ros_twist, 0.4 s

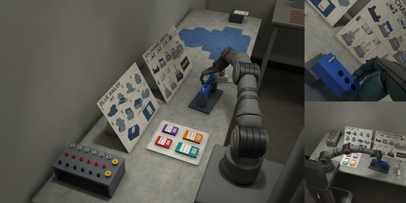R 313 -519 113, -13 -4 -99, 98 -12 -12, 29, tips 13 18 104, 18 60 106, 4 60 105. Base. Camera 104 736 991, 30 -72 -63, -92 -40 2

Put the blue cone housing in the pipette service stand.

twist: {linear: {x: 0.004, y: -0.005, z: -0.007}, angular: {x: 0.02, y: -0.10, z: 0.00}}
gripper: {position: 0.014}
thumb: {thumb_x: 0.000, thumb_y: 0.000, thumb_z: 0.000}
index: {index_x: 0.000, index_y: 0.000, index_z: 0.000}
middle: {middle_x: 0.000, middle_y: 0.000, middle_z: 0.000}
cmd_vel: {linear: {x: 0.000, y: 0.000}, angular: {z: 0.000}}
